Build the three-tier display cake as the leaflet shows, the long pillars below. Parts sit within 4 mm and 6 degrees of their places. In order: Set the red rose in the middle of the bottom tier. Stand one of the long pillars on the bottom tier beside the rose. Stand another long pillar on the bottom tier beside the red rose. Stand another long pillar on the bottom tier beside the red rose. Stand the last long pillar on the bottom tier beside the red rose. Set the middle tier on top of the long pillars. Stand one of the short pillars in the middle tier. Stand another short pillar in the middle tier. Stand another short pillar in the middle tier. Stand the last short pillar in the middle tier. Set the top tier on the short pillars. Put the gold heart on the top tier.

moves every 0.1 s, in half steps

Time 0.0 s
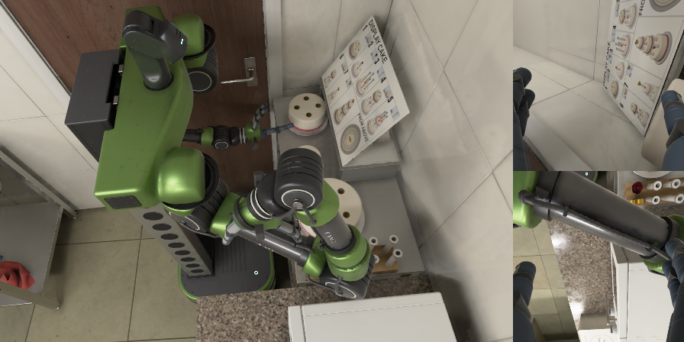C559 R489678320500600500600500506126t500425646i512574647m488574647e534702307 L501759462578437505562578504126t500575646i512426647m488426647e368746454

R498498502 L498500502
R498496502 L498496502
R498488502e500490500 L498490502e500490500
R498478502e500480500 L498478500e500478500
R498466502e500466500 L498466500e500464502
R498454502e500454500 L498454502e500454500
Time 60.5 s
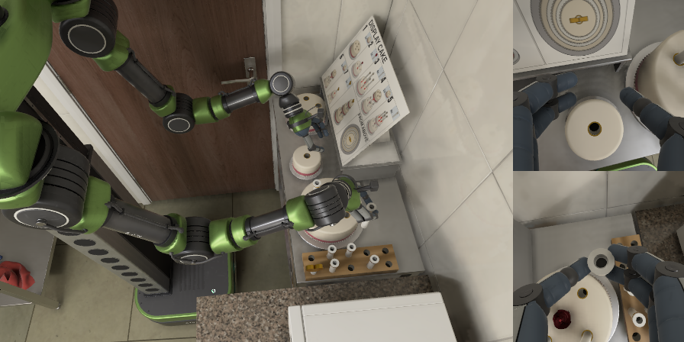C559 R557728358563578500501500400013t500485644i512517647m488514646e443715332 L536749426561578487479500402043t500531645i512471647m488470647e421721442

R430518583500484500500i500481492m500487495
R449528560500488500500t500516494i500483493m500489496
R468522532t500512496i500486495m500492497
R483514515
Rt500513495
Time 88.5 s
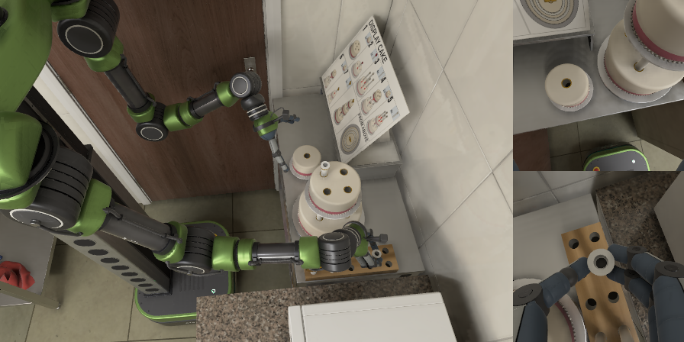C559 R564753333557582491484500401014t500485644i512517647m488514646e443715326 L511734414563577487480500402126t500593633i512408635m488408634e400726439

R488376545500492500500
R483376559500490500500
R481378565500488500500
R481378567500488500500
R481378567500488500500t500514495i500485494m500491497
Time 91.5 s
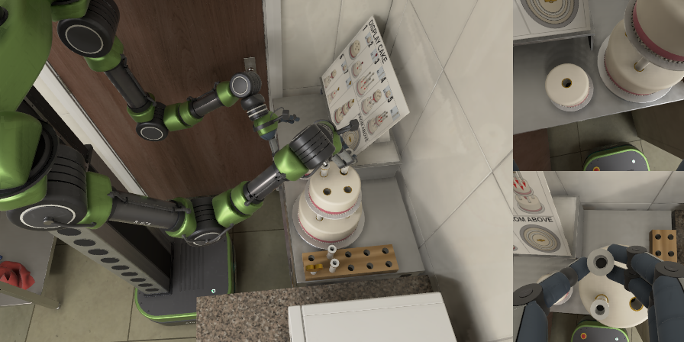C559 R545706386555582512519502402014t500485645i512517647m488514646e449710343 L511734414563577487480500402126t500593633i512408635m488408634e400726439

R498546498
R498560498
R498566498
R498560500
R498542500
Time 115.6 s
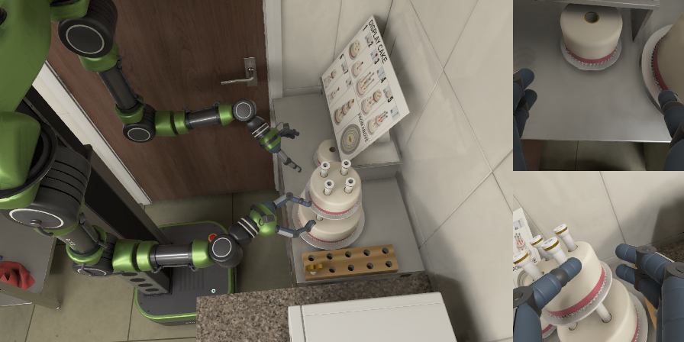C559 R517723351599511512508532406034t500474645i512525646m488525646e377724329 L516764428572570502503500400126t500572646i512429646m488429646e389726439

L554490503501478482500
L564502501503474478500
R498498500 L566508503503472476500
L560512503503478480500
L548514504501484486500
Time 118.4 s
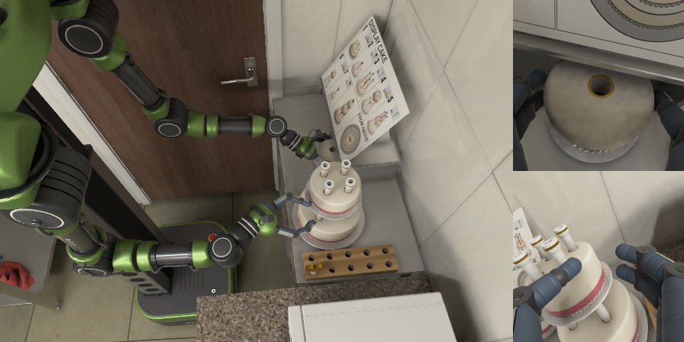C559 R517723351599511512508532406034t500474645i512525646m488525646e377724329 L547776433580558518522500402102t500561646i512442647m488442647e415723439

Lt500496500i500505500m500505500
Lt500496500i500505500m500505500
Lt500501500i500501500m500501500
Lt500488501i500509501m500509501
Lt500474500i500519501m500519501
Lt500464497i500527499m500527499
hold
Lt500465497i500529498m500529498
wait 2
L498492500
L494488500
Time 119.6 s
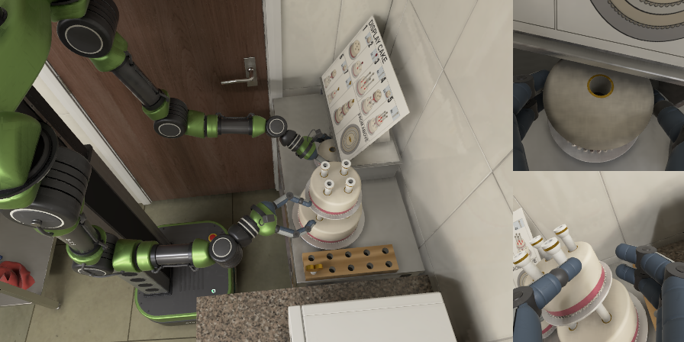C559 R517723351599511512508532406034t500474645i512525646m488525646e377724329 L547776433580558518522500402093t500556646i512447647m488446647e415723439

L472486495
L446488489
L415486480
L401474475
L417438476500502500500
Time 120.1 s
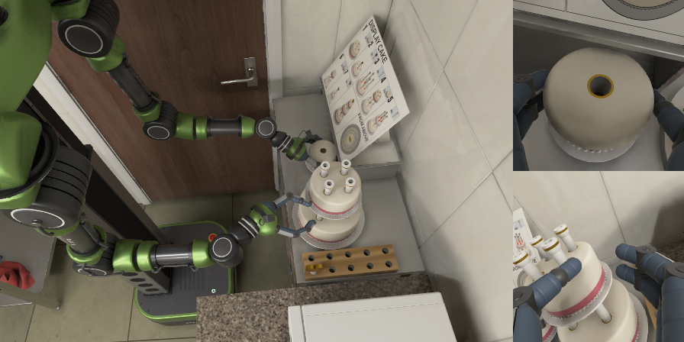C559 R517723351599511512508532406034t500474645i512525646m488525646e377724329 L537774431580558518522500402093t500556646i512447647m488446647e403725439

L449400479500504500500
L475372481
L487362481500506500500
L491358482500506500500
L491356482500506498500
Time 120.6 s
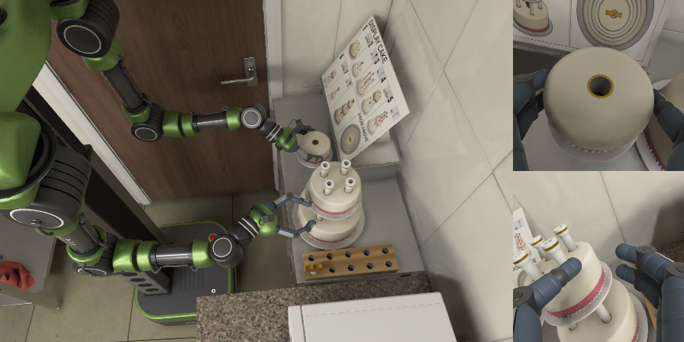C559 R517723351599511512508532406034t500474645i512525646m488525646e377724329 L530751426580558515519500402093t500556646i512447647m488446647e396726439

L491356478500506498500
L491356474500506498500
L496358464500506500500
L498362454500506500500
L503368442500506500500
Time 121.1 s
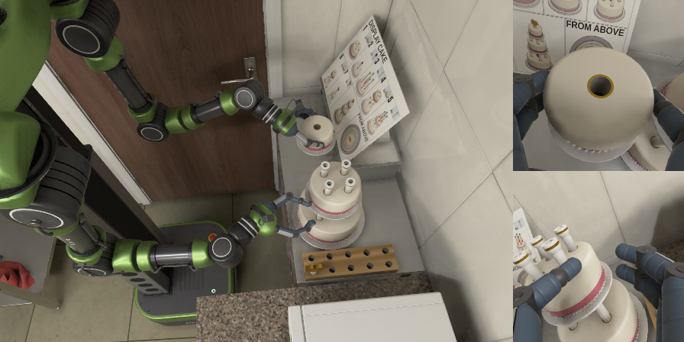C559 R517723351599511512508532405034t500474645i512525646m488525646e377724329 L529723420581557512515500401093t500556646i512447647m488446647e403726438

L508376430500506500500
L510382420500508500500
L515390411500508500500
L517396401500508500500
L519404395500508500500
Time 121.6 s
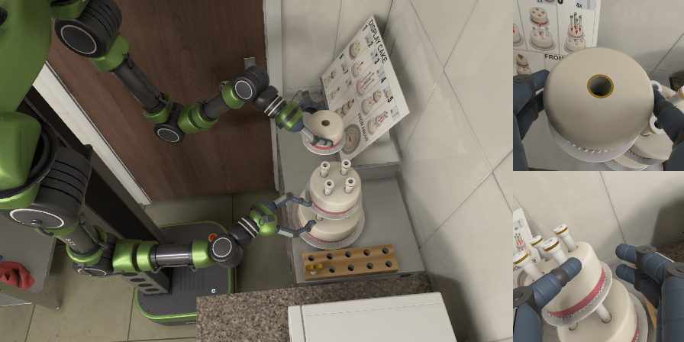C559 R517723351599511512508532405034t500474645i512525646m488525646e377724329 L532700404581558508510500400093t500556646i512447647m488446647e419722433

L520408389500508500500
L520416389500508498500
L520448391
L519486401500506498500
L512522428
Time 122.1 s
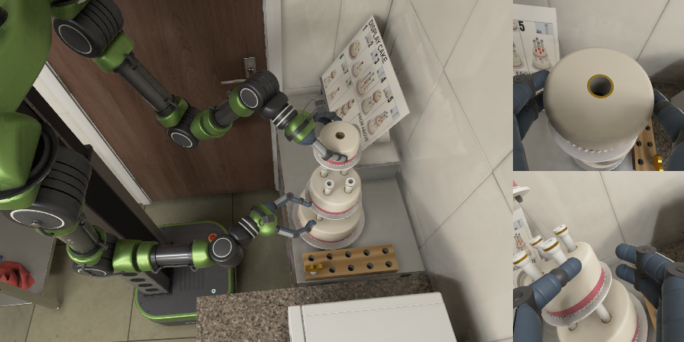C559 R517723351599511512508532406034t500474645i512525646m488525646e377724329 L537687382582557505506500400093t500556646i512447647m488446647e433715422

L506542460
L501538486498502500500
hold
hold
hold
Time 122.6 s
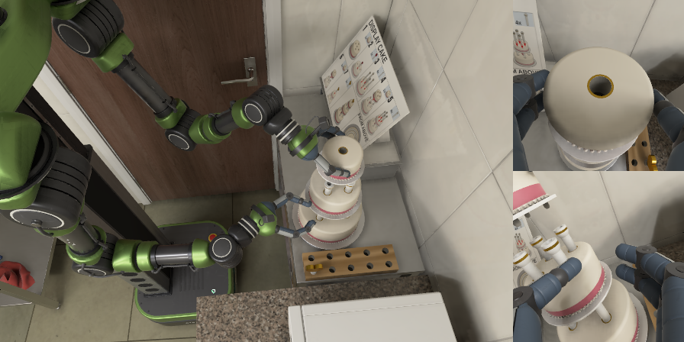C559 R517723351599511512508532406034t500474645i512525646m488525646e377724329 L538693377582557503504500400093t500556646i512447647m488446647e431716421

hold
hold
L496504500500492500500
L496510500500482500500
L496518498502468500500
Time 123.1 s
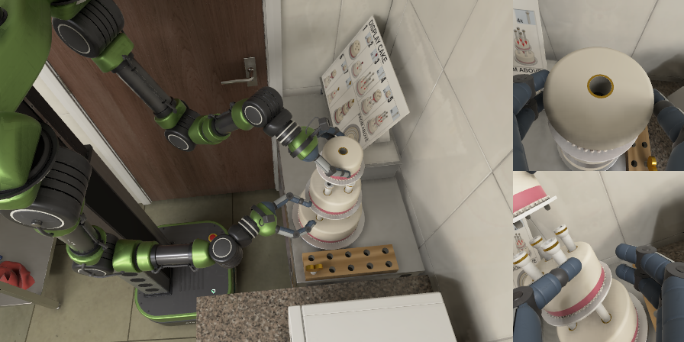C559 R517723351599511512508532406034t500474645i512525646m488525646e377724329 L539694377582558506508500400093t500556646i512447647m488446647e430716421

L498524496502460500500
L498526496500456500500
L498526496500456500500
L498522496500462500500
L496518498500470500500
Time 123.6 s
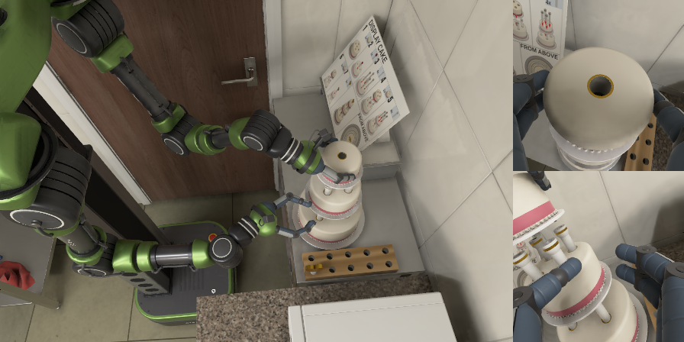C559 R517723351599511512508532406034t500474645i512525646m488525646e377724329 L539700377576558529535500406093t500556646i512447647m488446647e429715416

L496518500500480500500
L496518500
L498520502
L496520502
L496516502
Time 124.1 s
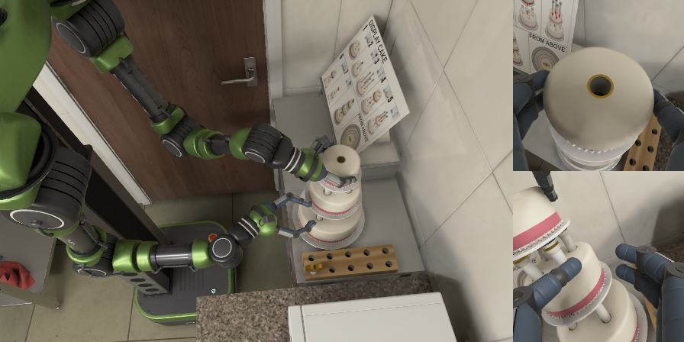C559 R517723351599511512508532406034t500474645i512525646m488525646e377724329 L539704377573558535543501410093t500556646i512447647m488446647e428715414

hold
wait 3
Lt500473499i500522499m500522500
Lt500491501i500507501m500507501
Lt500501500i500499500m500499500
L498502502t500502500i500498500m500498500
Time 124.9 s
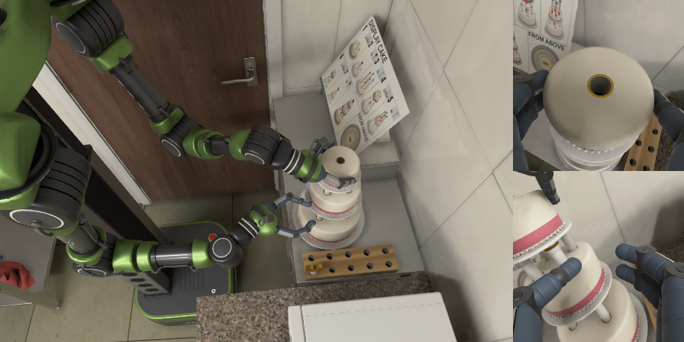C559 R517723351599511512508532406034t500474645i512525646m488525646e377724329 L538705377573558535543500410095t500557645i512445647m488444647e428716415

Lt500503500i500497500m500497500
Lt500503500i500496500m500496500
Lt500509500i500490500m500491500
hold
Lt500505500
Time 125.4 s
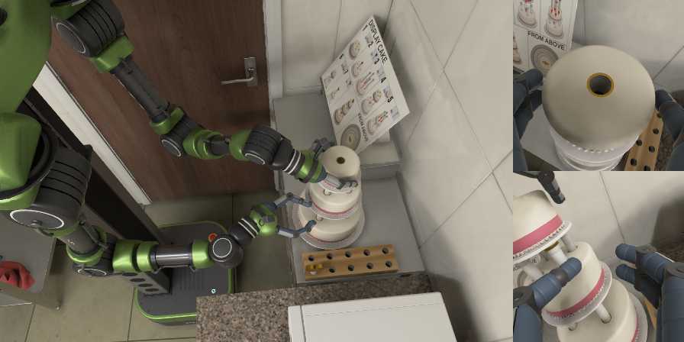C559 R517723351599511512508532406034t500474645i512525646m488525646e377724329 L538705377573558535543501410114t500566645i512436647m488436647e428716415

hold
Rt500495500i500504500m500505500 L496494500
R504500500506506502500t500487500i500513500m500513500 L486472495
R512502499514514505500t500487500i500513500m500514500 L472454493500502500500
R520506493524522507500 L446458503500508502500
